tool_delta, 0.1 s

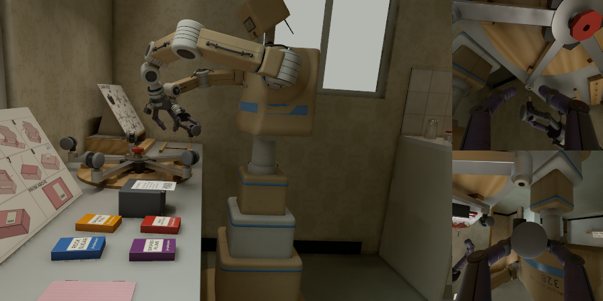R -139 172 1374, 62 40 -68, 74 -1 67, 31, tips 0 -23 145, 0 25 146. L -220 154 1208, 22 87 45, -90 0 44, 36, tips 0 26 146, 0 -26 146. Base. Camera 1125, 1 19 98, 100 -6 0

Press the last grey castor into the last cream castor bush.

R519501506501500500485t500525489i500461481 L500500500t500501500i500500500 B500500500
